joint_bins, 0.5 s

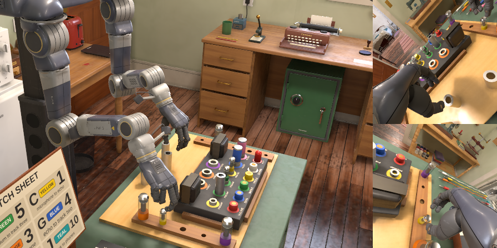R joints 5 11 6 96 -8 -71 11, 482 -298 941, 1 0 -100, 93 -38 1, 33, tips 14 22 124, 23 71 125, 6 71 125, -10 40 66, -22 39 59. L joints -26 6 -13 105 -13 -78 23, 387 -8 961, 0 0 -100, -97 26 0, 42, tips 15 -19 124, 24 -75 126, 7 -75 125, -10 -40 66, -22 -39 59. Torso joints 710. Base. Camera 894 -1287 1754, -30 83 -46, 93 37 6

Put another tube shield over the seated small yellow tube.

128 128 128 128 128 128 128 88 128 128 128 128 128 128 128 128 128 128 128 128 128 128 128 125 117 125 129 122 137 135 111 128 128 128 128 128 128 128 128 128 128 128 128 128 128 128 128 128 128 128
